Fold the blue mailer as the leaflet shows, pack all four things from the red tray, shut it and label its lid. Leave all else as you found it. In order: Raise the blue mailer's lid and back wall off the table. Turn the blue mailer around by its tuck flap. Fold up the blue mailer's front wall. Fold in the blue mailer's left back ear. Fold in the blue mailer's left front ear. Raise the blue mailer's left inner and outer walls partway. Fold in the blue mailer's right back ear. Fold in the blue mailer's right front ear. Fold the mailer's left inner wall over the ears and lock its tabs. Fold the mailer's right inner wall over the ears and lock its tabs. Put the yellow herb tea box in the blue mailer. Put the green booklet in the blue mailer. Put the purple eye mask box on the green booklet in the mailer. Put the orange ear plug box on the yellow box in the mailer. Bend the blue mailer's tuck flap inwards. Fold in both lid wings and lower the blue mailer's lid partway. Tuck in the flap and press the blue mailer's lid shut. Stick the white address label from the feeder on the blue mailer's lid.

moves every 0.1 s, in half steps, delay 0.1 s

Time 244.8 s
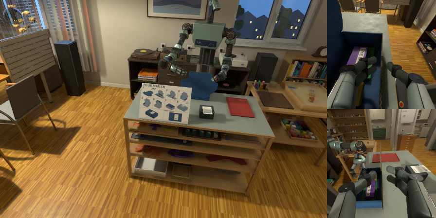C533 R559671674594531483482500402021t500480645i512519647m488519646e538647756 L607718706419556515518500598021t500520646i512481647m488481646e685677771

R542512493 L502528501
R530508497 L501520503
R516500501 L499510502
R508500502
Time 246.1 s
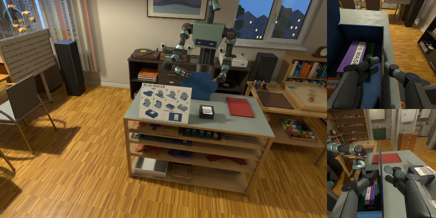C533 R568673672594531483482501402009t500487645i512512647m488514646e544649755 L607724706418556514517500599006t500512646i512489647m488488647e685677770

Rt500505500i500495500m500496500 Lt500499499i500506499m500505500
Rt500505500i500495500m500496500 Lt500501499i500505499m500505500
R501496503496500501500t500505500i500495500m500496500 L502500501i500501500m500505500
R501496503482500503500t500500499i500499499m500495500 L501506503t500494498i500504498m500503498
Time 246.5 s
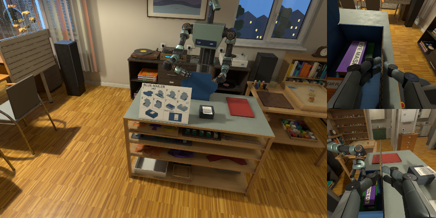C533 R567673672594531483482500402001t500491646i512509648m488510646e544650755 L607724706418556514517500599001t500512645i512493647m488493647e685677770

R502498507465500505500t500499499m500495500 L501510503t500482492i500512494m500511494
R505498512451500509500t500502499i500497499m500498500 L501508504t500473485i500520489m500518489
R504500514439500512500t500514495i500489496m500493497 Lt500472483i500522488m500521488
R503502518431498513500t500525487i500480491m500486492
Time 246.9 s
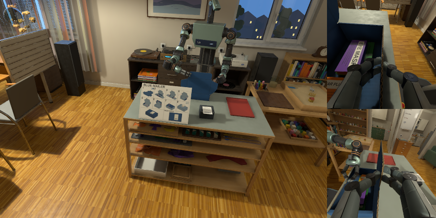C533 R568673673592530474483472406001t500490646i512510648m488506647e545655760 L607725706418556514517500599000t500508644i512494646m488494645e685677770

R504504520429498513500t500531480i500472485m500480488 Lt500474484
R506508521426500514500t500530481i500470484m500482490
R504510520426500514500m500484491
R505514518426500514500t500529482i500469483
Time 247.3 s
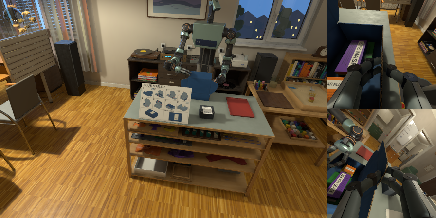C533 R569675678589519460489422439000t500493645i512512648m488503645e548665774 L607725706418556514517500599000t500507644i512494646m488494645e685677770

R504516514431500513500
R503520511431500513500
R503522511428500514500
R501522509431500513500
